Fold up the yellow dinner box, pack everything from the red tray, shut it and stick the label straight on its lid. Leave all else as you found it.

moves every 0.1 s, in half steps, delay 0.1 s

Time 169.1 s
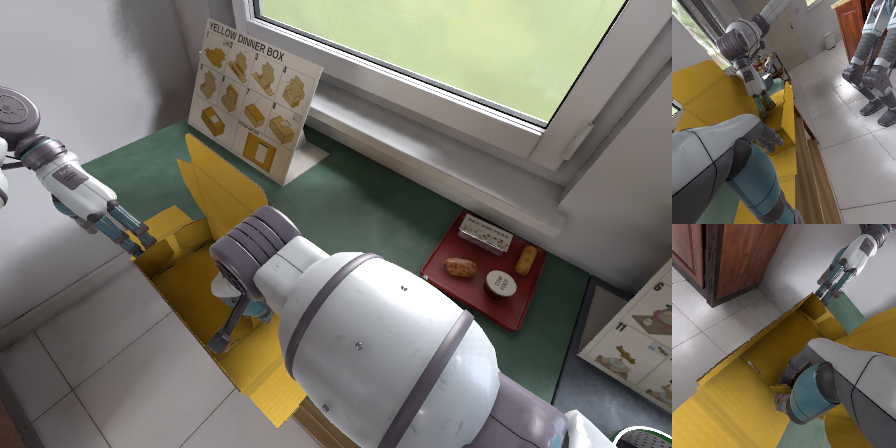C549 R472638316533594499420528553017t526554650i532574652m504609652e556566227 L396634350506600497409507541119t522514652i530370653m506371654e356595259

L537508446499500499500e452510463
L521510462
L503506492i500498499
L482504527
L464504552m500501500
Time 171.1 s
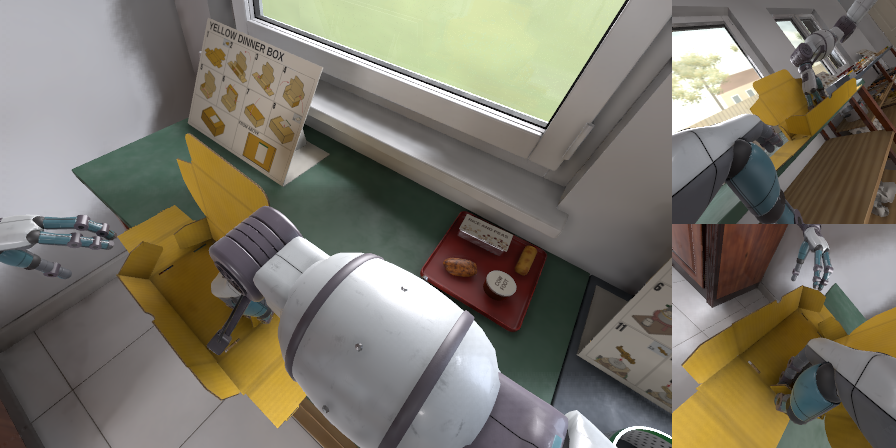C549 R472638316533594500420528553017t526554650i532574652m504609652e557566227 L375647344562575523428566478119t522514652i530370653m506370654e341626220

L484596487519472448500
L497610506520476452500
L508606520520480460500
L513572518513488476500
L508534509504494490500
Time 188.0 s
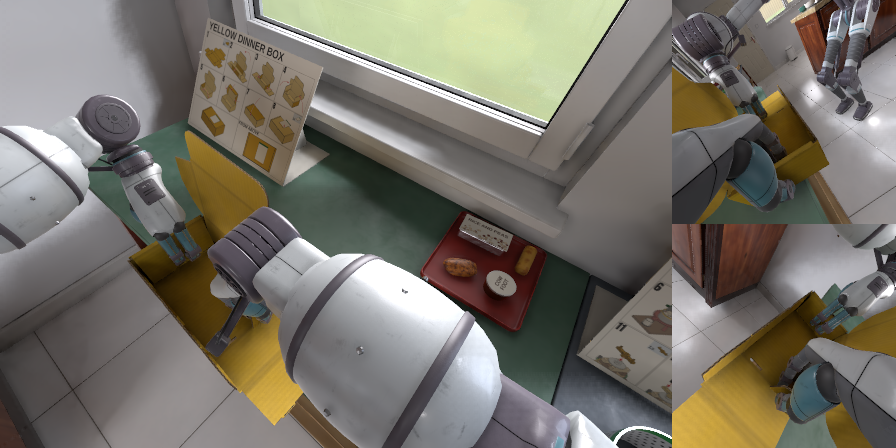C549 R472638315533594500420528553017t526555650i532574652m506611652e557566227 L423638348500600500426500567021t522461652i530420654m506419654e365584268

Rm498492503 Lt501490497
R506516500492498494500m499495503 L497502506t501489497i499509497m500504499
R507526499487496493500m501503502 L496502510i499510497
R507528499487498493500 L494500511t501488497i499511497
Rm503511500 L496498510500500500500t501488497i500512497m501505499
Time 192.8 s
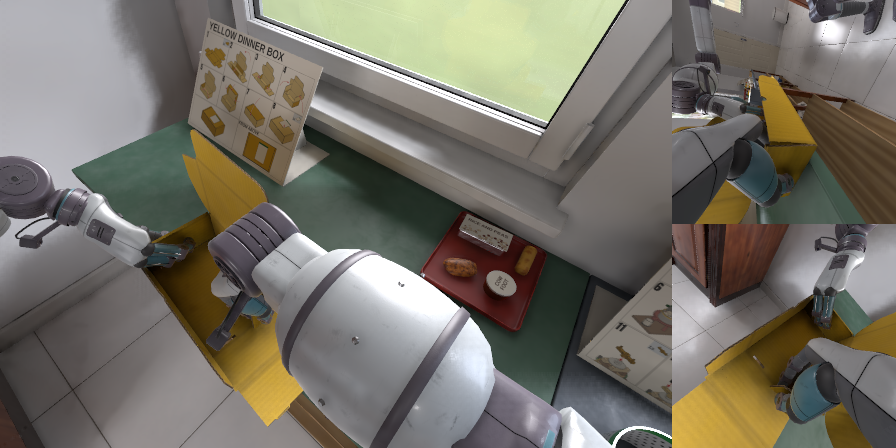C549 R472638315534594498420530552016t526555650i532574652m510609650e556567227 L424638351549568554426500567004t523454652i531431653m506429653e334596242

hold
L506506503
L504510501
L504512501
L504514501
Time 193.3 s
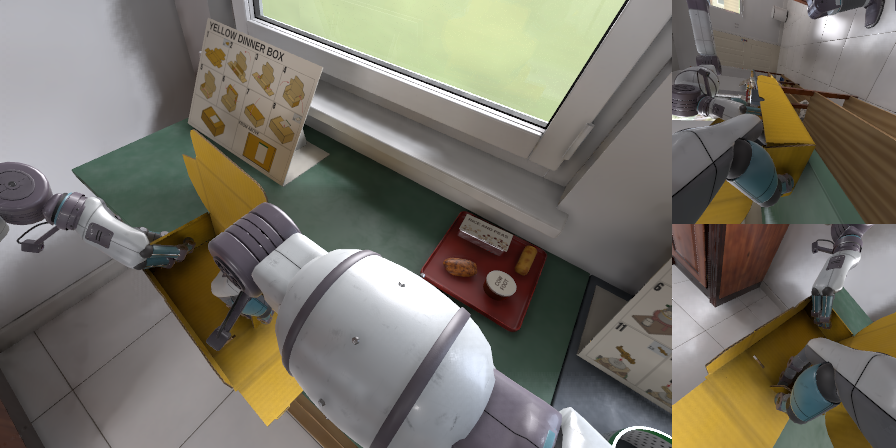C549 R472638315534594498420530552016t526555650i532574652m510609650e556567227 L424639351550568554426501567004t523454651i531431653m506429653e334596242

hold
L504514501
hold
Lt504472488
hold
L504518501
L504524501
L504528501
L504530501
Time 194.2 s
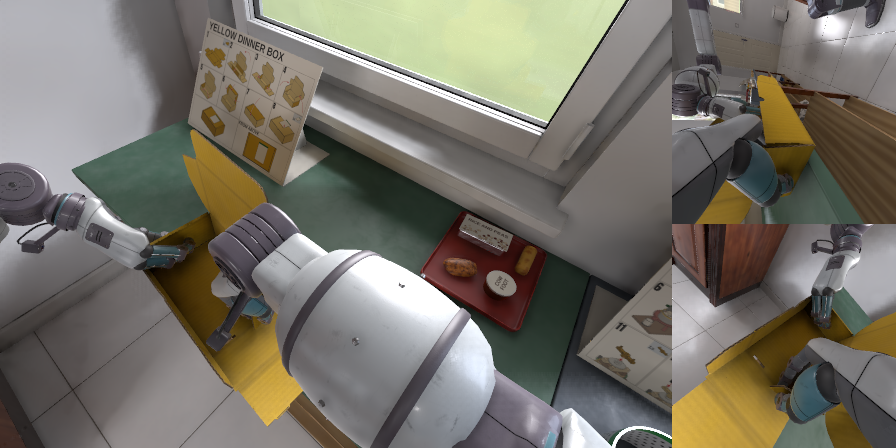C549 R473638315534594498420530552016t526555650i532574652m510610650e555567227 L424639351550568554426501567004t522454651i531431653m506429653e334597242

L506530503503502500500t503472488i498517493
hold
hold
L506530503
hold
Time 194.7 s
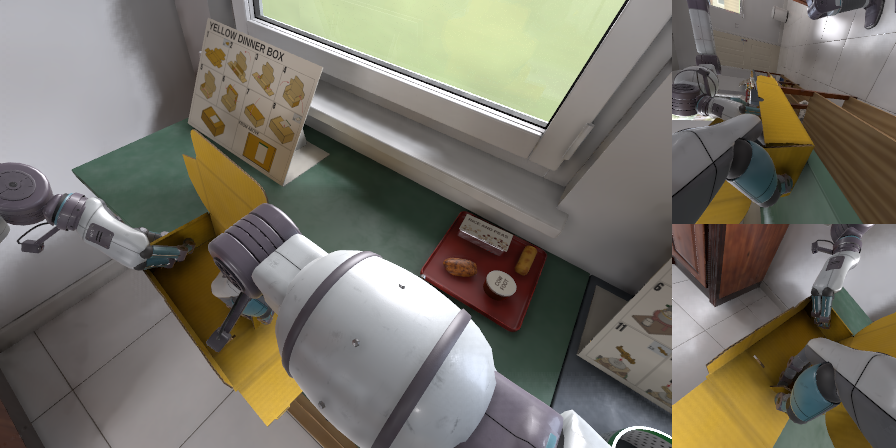C549 R473638315534594498420530552016t526555650i532574652m510610650e555567227 L423639351549568554426501567003t521454651i529431653m506429653e335597242

L506534503
L506538503e499508493
L506542503
L506544503
L506546503
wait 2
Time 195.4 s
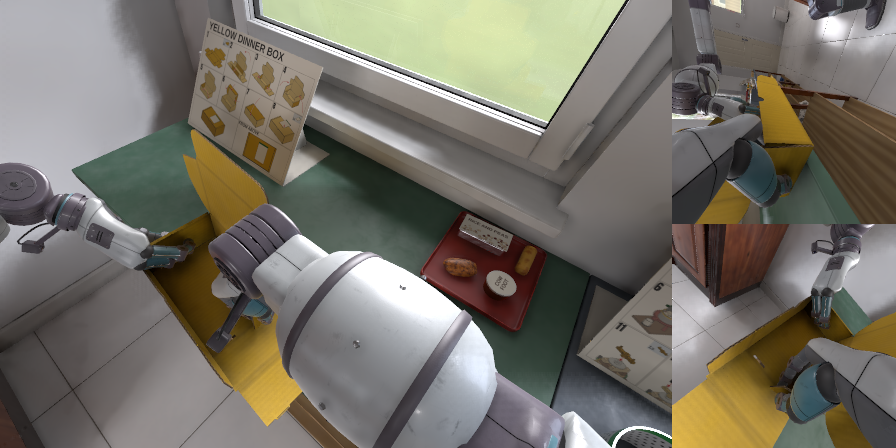C549 R473638315534594498420530552017t526555650i532574652m510611650e555567227 L423640351549569554425502567003t520453651i529431653m506429653e335596242

L507548501
L507552501
L506556503
L506560503
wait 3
L506528503504502499500t503486496i500509497m500504499
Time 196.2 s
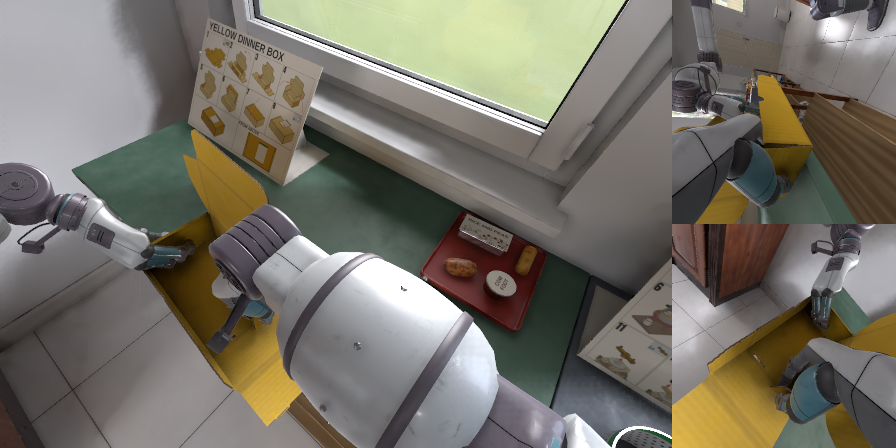C549 R473638315534594498420530552017t526555650i532574652m510611650e555567227 L423640351549570553425502566003t518453651i529431653m506428653e335596243

L503500503501500499500t501500500i500501500m500501500
L503492503503500497500t501500500i500499500m500499500
L503490503503502500500t500500499
L503490506494504508500t499500499i500499499m500499499
L504494507482504518500
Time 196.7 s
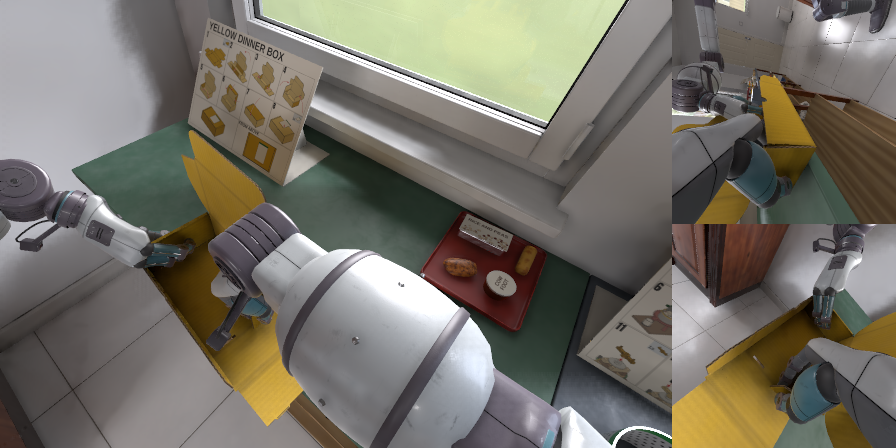C549 R472638315534594498420530552016t527555650i532574652m510609650e555567227 L423638351548571551425502566008t519456652i529429653m506427653e336595244

L506500511476502524500t499504500i500495500m500495500
L506500511473502527500t501509501i500490501m500492501e545474551
L506502511473504527500t502510502i501490502
L506500511473504527500t503506501i501495501m500496501
L507504510472502528500t502502501
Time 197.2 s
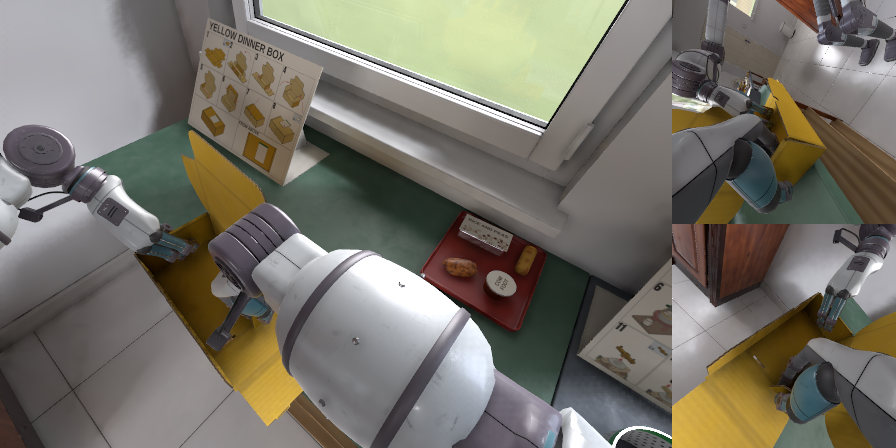C549 R472638315534594498420530552016t527555650i532574652m510609650e555567227 L424637352532589533427501569026t520465653i529418654m506419654e348590257

L506502511472502528500
L506502511472504528500
L508502511472504528500i500499500
L508504511474502528500
L507504510476502527500
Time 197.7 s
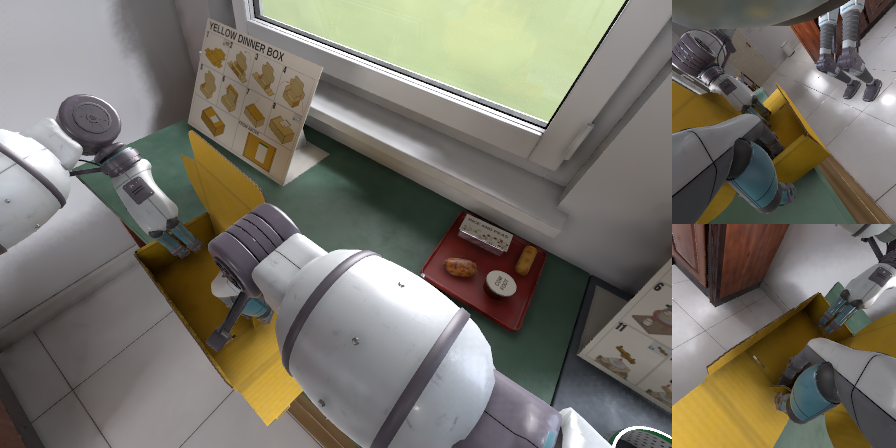C549 R472638315534594498420530552016t527555650i532574652m510609650e555567227 L425637353513598511429501570027t521466653i530418654m506419654e363585267

L503504508484502518500
hold
hold
L500504503499500501500
hold
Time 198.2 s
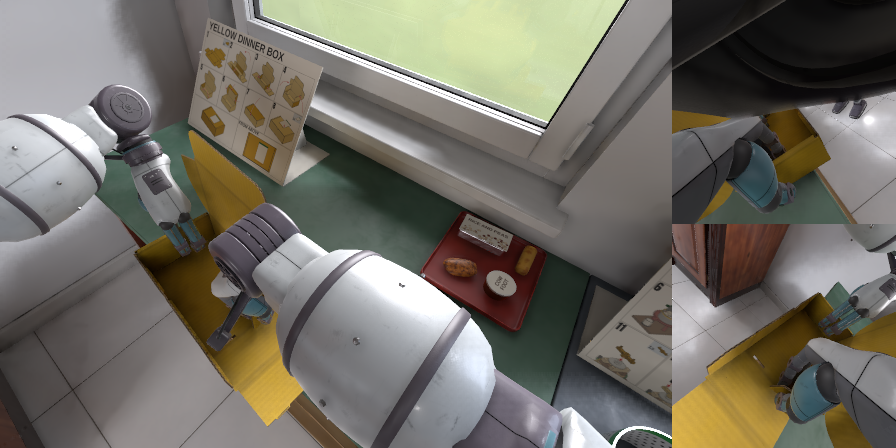C549 R472638315534594498420530552016t527555650i532574652m510609650e555567227 L425637353501600500430500571028t521466653i530418654m506418654e374582273

hold
hold
hold
R500520500t501514494i499491497m498500502 L501502504501498501500t500504500i500496500m500495500
R501516501t500501500i500499500m500500501 L506502503501496501500t500508500i500493500m500492500
R501512501493498496500t500499500i500501500m500501500 L506502503503496503500t500510500i500490500m500489500
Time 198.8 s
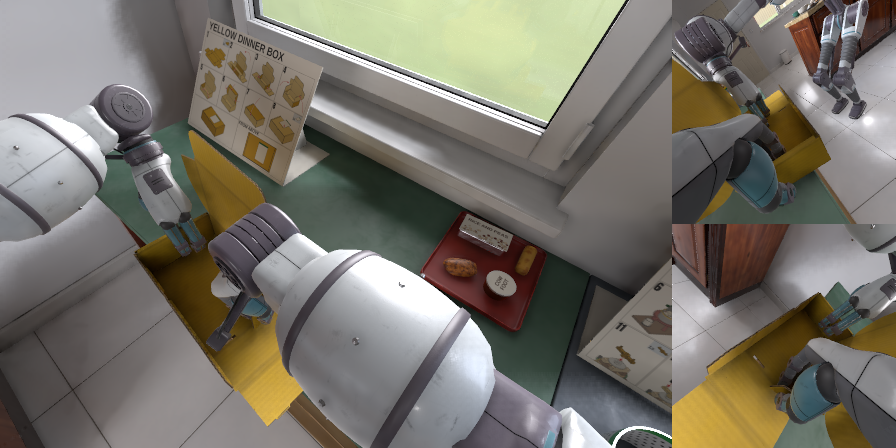C549 R472638315534594498420530552016t526555651i532574652m509608650e555567228 L425637354500600501429499571032t521468653i530415654m506416654e374582273

R503506500m501503500 L506504503503496503500t500511500i500490500m500489500
R503502500t500500499i500501500m501504500 L506506503503496503500t500511500i500489500m500489500
R503494500497500497500i500501500m501504501 L506506503503496503500t500512500i500489500m500489500
R497474497499500499500t499495500i500505500m501508501 L504504501501496504500t500511500i500490500m500490500
R493452490499502501500t497481502i500515502m499512503e507470501 L503504500503496503500
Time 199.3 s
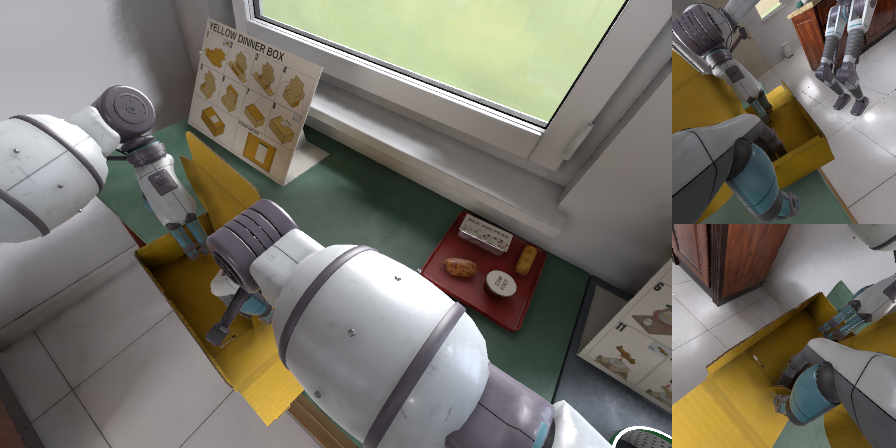C549 R473637315535593496420532551021t527552651i532577652m510611650e555565228 L427637354497600503427496568066t521485653i530398654m506398654e373582272

R489432472501508507500t496473502i499519502m497511503e527466493 L504504499503496503500
R493424450506518511500t496471502i498518502m497510503e552468479 L503504500503494503500
R496428422510530518500t498476501i498514501m498509502e584478459 L506502500503496503500
R493440400511538525500t499482500i499512500e592494448 L506502500503496503500
R478468387510540527500t500485500i500511500m499503500e581516448 L504504499503496503500
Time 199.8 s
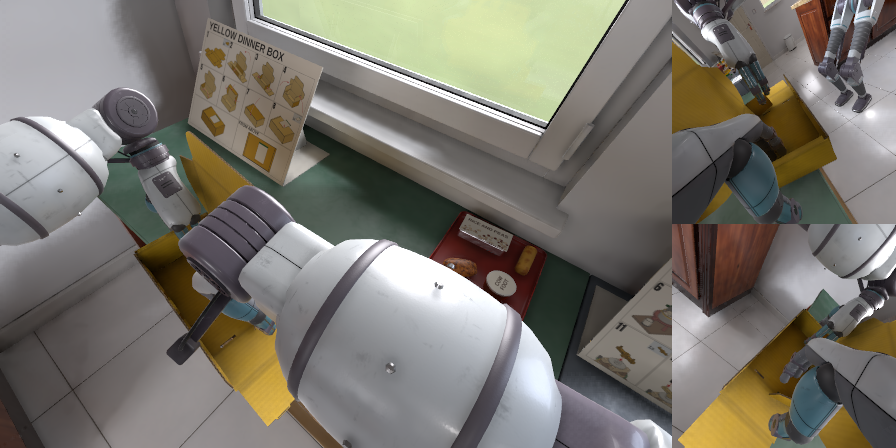C549 R470621305527596497425524562074t522519653i530600655m507627654e565558224 L427638355494600505424492565076t521490653i530394654m506394654e372583272

R461490384510538524500t500487500i500511500m499501500e558532456 L503502500503496503500
R450510381508534523500t500488500i500511500e538546465 L503504500503496503500
R451516385508532523500t500489500i500511500e526556469 L501502501503494503500
R461538404507526518500t500489500i500508500e511566475 L504504499503496503500
R476560431506520514500t500490499i500510499e506574475 L508504497503496503500
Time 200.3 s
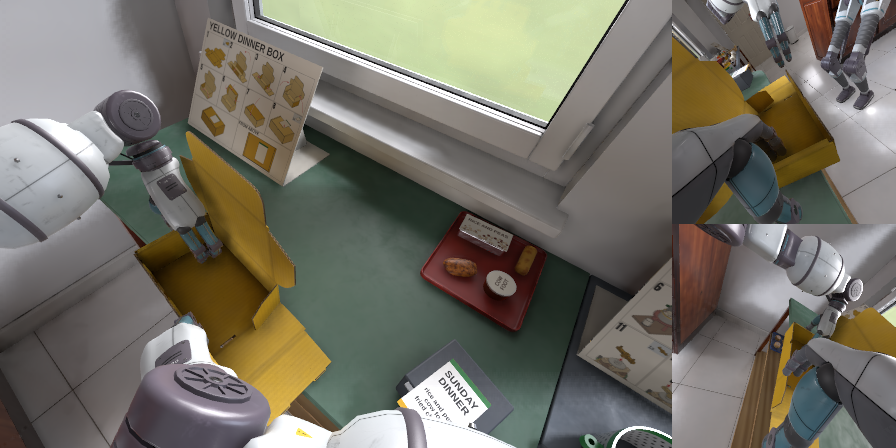C549 R460618275504600501446501584106t522498653i530618655m506630654e580567212 L428639355491599507422489562076t521490653i530394654m506394654e371583271

R492580466t500492498i500508499e502568476 L506508500
R504586493500504503500e501556479 L499514501
R506558503 L497516503
R503524503t500499500 L496516501e497498500
L496516501501500501500
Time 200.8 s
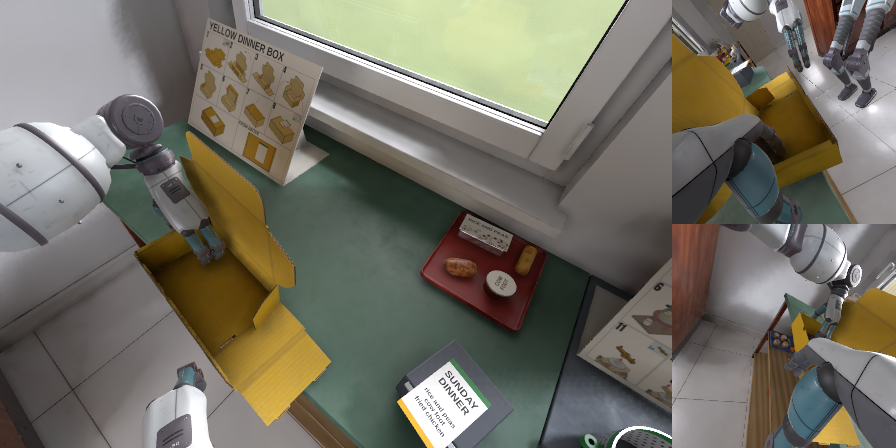C549 R457635266498600504455496589119t522486652i530630654m506630655e581582207 L429640354490599507421488560076t521490653i530394654m506394654e370584271

Li500499501
Lm500500501
hold
hold
hold
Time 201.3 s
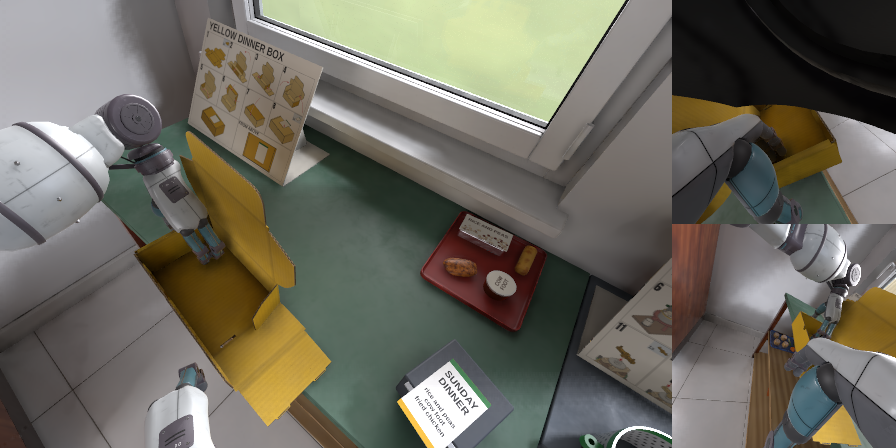C549 R457636267498600504455496589119t522486652i530630654m506630655e581582207 L429640354491599507421489560076t521491653i530394655m506394655e370583271

R500500500
R500498500
hold
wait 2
R527502516
R554500528
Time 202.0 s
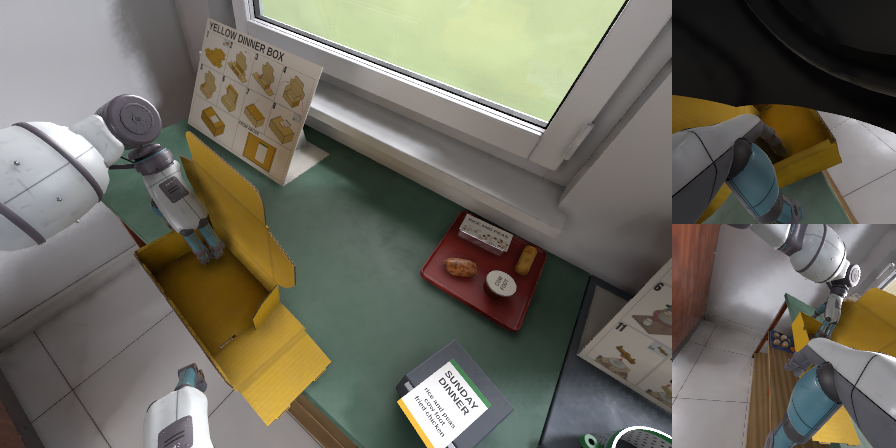C549 R457635266498600504454496589119t522486652i530630654m506630655e582582206 L429640354491599507421489560076t521491653i530394655m506394655e370583271

R562500545 Li501499500m500500499
R549500555e520478489
R529500567e501478507
R511500574e486484520 L497516503i501498500
R487504572500500500500 Lm500500501
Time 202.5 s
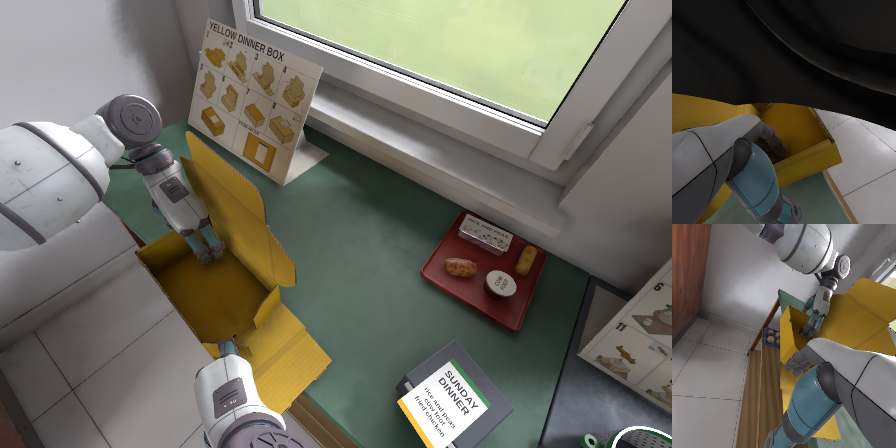C549 R469635279498600504454496589119t522486652i530630654m506629655e586577204 L429640354491599507421488560076t521491653i530394654m506394654e370583271

R469502568
R452504551m499502500
R443504537i500503499m500501500
R448504518e457502531
R460502506i500503499 Li500498501
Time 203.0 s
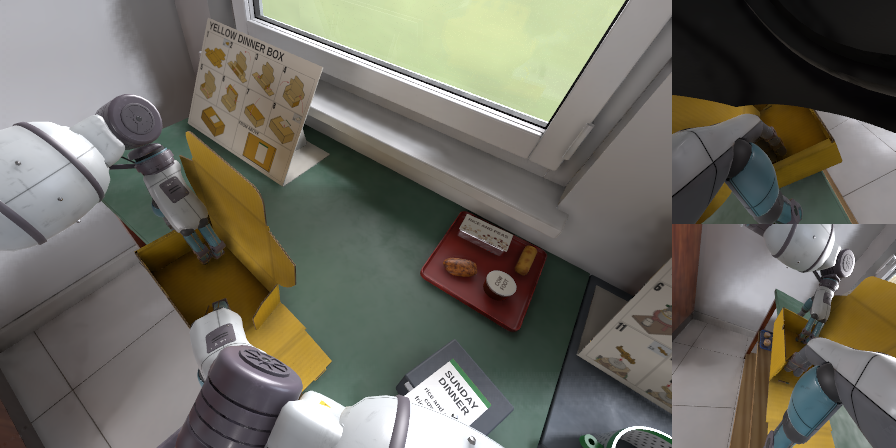C549 R461635292498600503454496589119t522486652i530628654m505631655e576578212 L429640355491599507421489560077t521491653i530394654m506394654e370583271

R479502501
R500502497
R544502482i501501500
R582500464e574492447
R588500449e578490439
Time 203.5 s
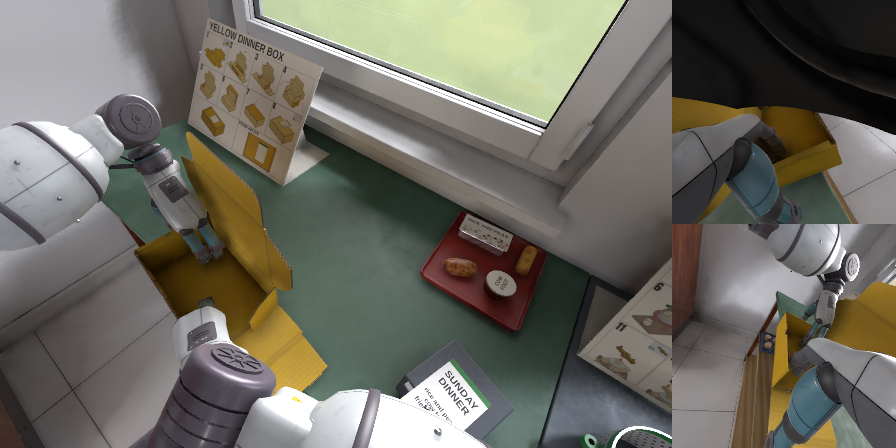C549 R459635292498600504454496589119t522486652i529631653m506631655e575578213 L428640355491599507421489560077t521491653i530394655m506393655e370583271

R568498452501500499500i500499500e564488448 Li499499500
R554502486503498494500e538490468
R551502528504498493500e521486485
R552502550506500492500e513484493 Li499497500
R548502551506500492500
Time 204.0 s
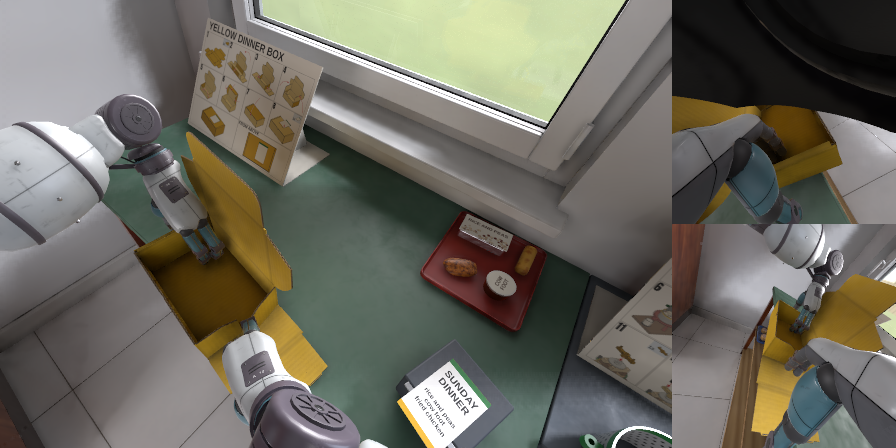C549 R477635286501600507454494588119t522486652i530630653m506631655e589576202 L429640354491599507421489560076t521491653i530394655m506393655e370583271

R521500544
R490502538504500496500
R460504537506500494500
R448506541507500493500e449504545 Li499497499
R450506549510500490500e445500546
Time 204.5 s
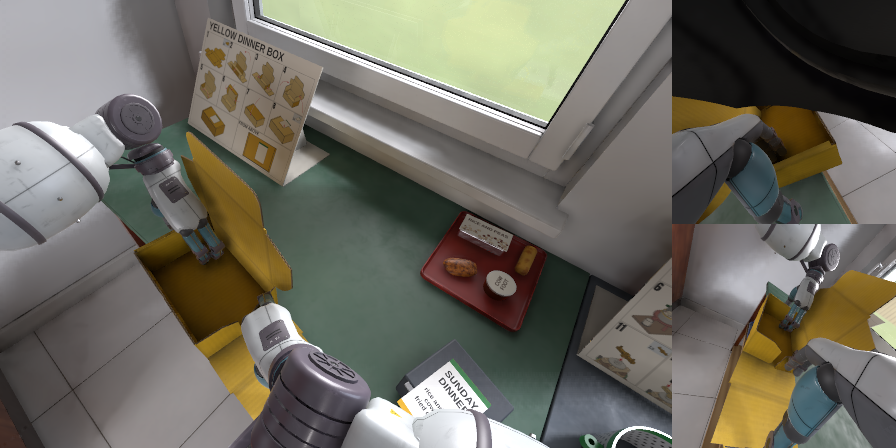C549 R478635298507599512453492588119t522486652i530630653m506630655e583575208 L429640354491599507421489560077t521491653i530394655m506393655e370583271

R463508556513500487500e448500541 Lm500501500
R479510549511500489500
R491508537509500492500
R500504523 Li500498501
R504502504501500501500
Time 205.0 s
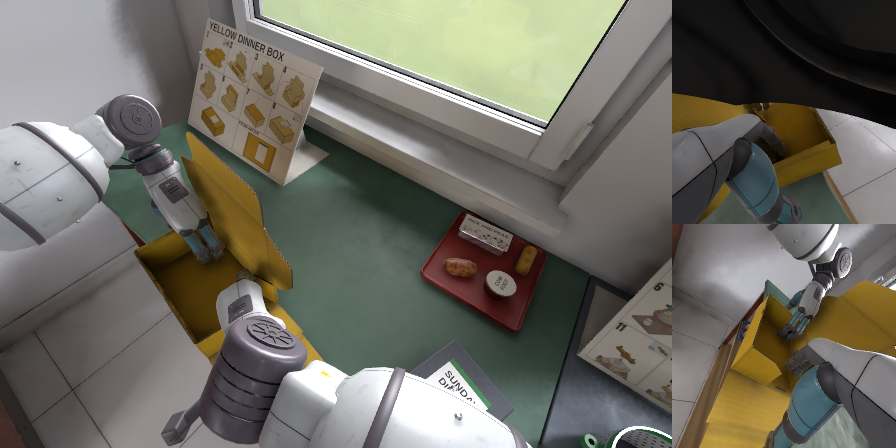C549 R472636309515597520453490587119t522486652i530630653m506630655e574575215 L429640354491599507421489560077t521491653i530394654m506393654e370583271

R521496462493500510500m500501499
R541492425483500517500e570496448
R567492420483500517500e584488434
R572494428487500513500e581488431
R534492421489500508500e558496445 Lm500499500
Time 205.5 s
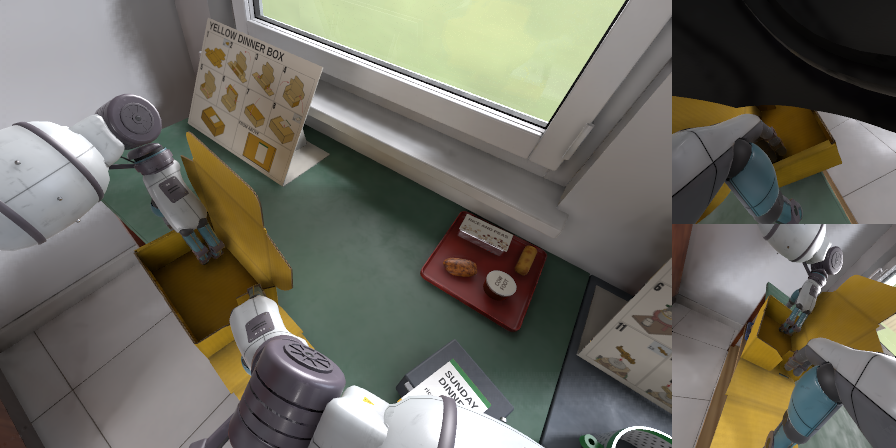C549 R481634295506599512453492588119t522486652i530630653m506631654e589574202 L429640354491599507421489560076t521491653i530394655m506394654e370583271

R485492405490504510500e530508465
R454494405497514511500e509532477
R449500415508526511500e496554482 Li499497500
R452508432520536509500
R455512449530544507500m500499501
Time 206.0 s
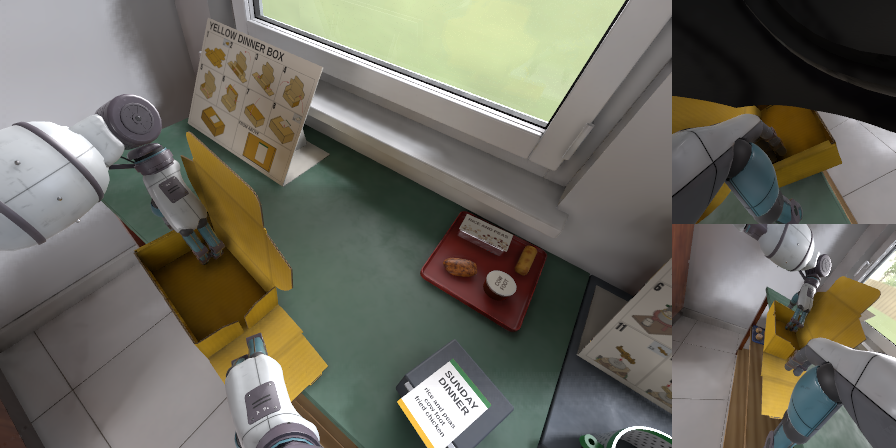C549 R476633273498599513466487593119t522486652i530630653m506631654e592584195 L429640354491599507421489560077t521491653i530394655m506394654e370583271

R456518456535548504500
R456524459540548503500e426610505
R459540462545538500500e424604500
R465554465550530496500e426598491
R468566467554526492500e424592486
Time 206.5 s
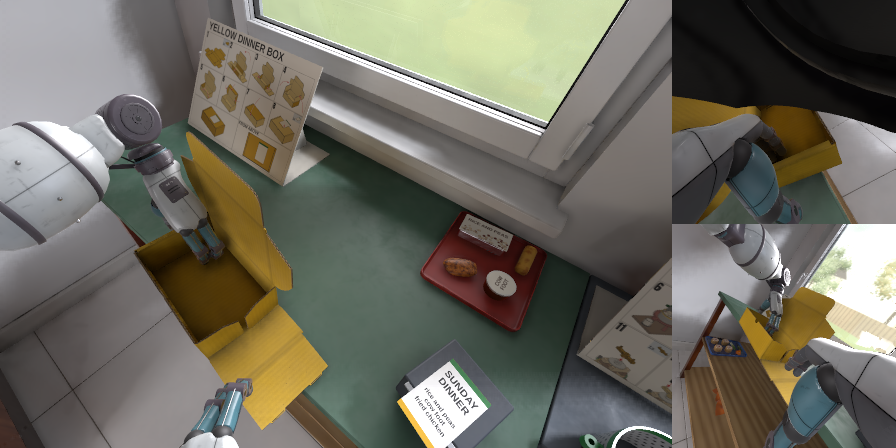C549 R467637264503591542500458591119t522486652i530630653m506630655e579606194 L429640354491599507421489560077t521491653i530394655m506394654e370583271

R469570469557524492500e419586484 Li500498500
R472578472558524490500e418584480
R480588477557524489500e420600450
R496598490552520487500e430610415
R510604501545516486500e442604397
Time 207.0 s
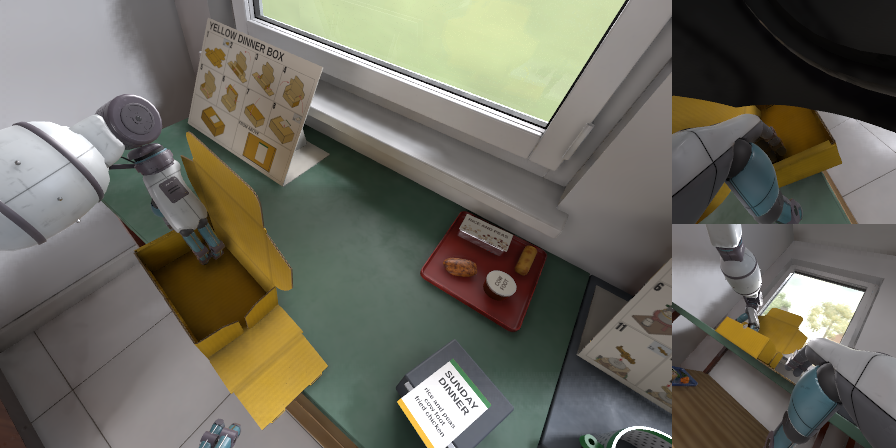C549 R461656258523556579514417555119t522486652i530630653m506630655e556635183 L429640354491599507421489560077t521491653i530393654m506394654e370583271

R514578506528510489500e461570421
R508542503514506494500e478536455 Li500498501
R503514503e492514480
R500506503501500499500
hold
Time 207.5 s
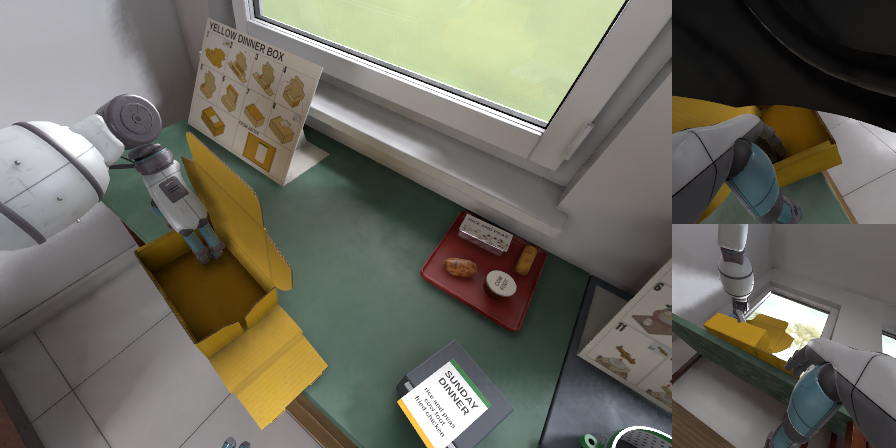C549 R463669259532539586512408537119t522486652i530630653m506630655e550645171 L429640354491599507421489560077t521491653i530394655m506394654e370583271

Li500498500
R500502503t500501501i500494502m500499500
R507504516t500505501i500490501m500496499e501506487 L499520501
R517506531501502501500t500508501i500488501m500492499e499512476 L499524501
R524508538t500510501i500489500m500490500e500508483 L499526501i500498500
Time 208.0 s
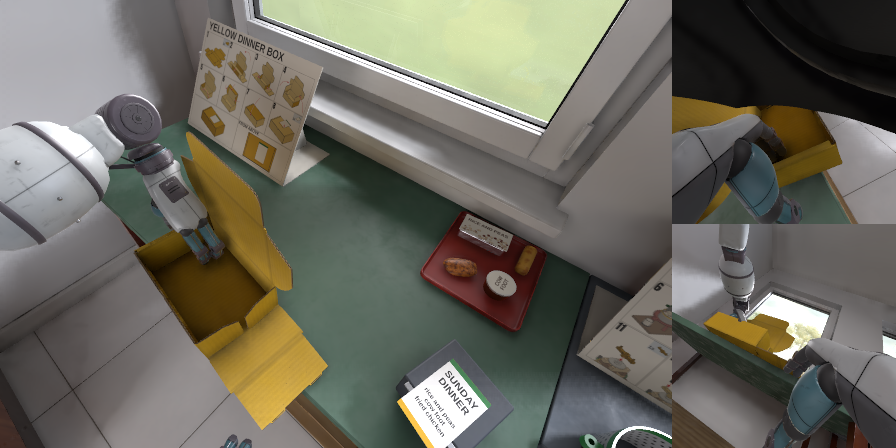C549 R464669261532539586511408537115t522488652i530621655m506627654e550646170 L429640354491599507421489560077t521491653i530394655m506394654e370583271

R524508541501502501500t500511501i500490500m500490501e503498500
R525508543501502501500t500509500i500490500m500489500e504494510
R522504540i500495500m500489500e506492514 Li500497500
R521478524501496501500t499502498i500495500m500489500e524484510
R521446510500492500500t499505500i500496500m500495500e547474507
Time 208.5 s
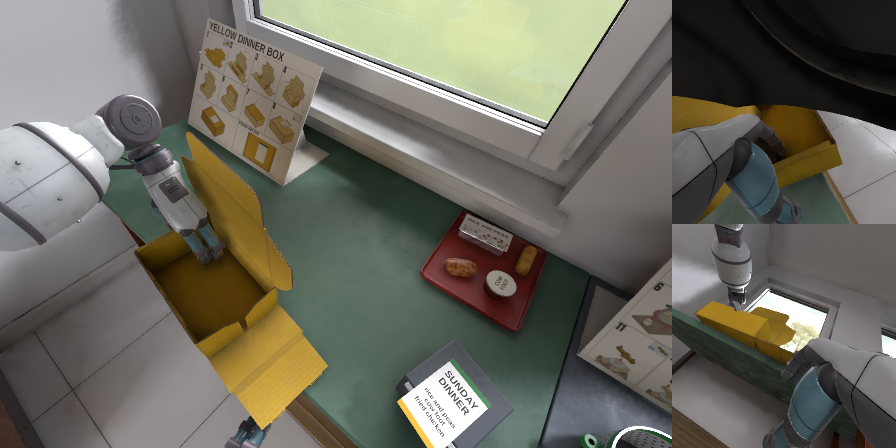C549 R470670271533538586513407536086t522502653i530608655m506610654e551646170 L429640354492599506421490560076t521491653i530395654m506394654e371583271

R517426506497488500500t500506500i500496500m500495500e558466507 Li500497500
R510424510494484503500t500505500e559462512
R507424518494482503500t500504500e555458516
R501430524492482503500t500501500e549458519 Li500496501
R489452531489486503500t500504500i500497500m500499500e525468523
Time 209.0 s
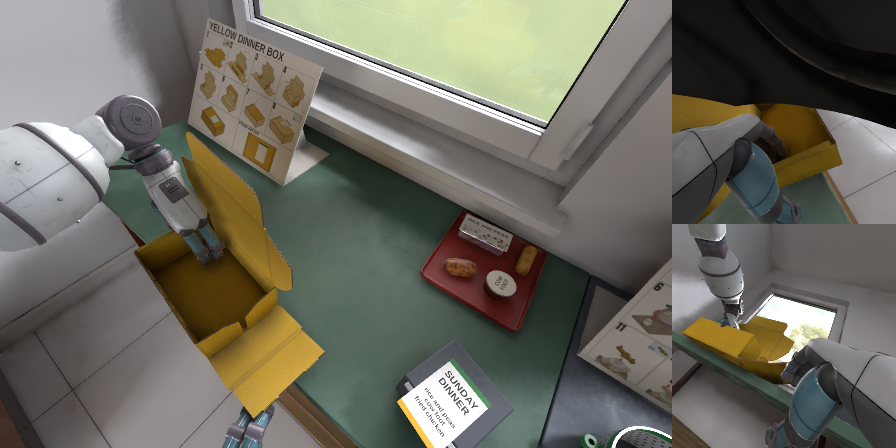C549 R473649273520542588509409541073t521509653i530603655m506603655e567635174 L429640354492599506421490560076t521491653i530395654m506394654e371583271

R479478538489490503500t500509500i500495500m500497500e501482527
R472496542489492503500t501512500i500494500e486492528
R472500542487494501500t501500500i500504500m500502500e483492528 Li500495500
R473494541483494503500t500496500i500505500e487486530
R474484539477492503500i501506500e494480534
